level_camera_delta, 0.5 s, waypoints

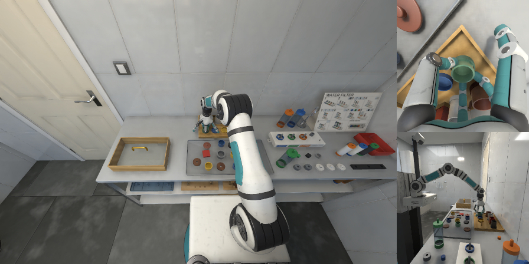R 58 777 680, 0 100 0, 8 0 100, 42, tips 0 -29 146, 89 -29 145, 17 24 146, -17 24 146, -97 -31 142. Base. Camera 820, 0 77 64, 100 0 0

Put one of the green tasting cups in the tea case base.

R500501500500500500503t500499500i500500500m501502500r499502500l499500500 B500500500
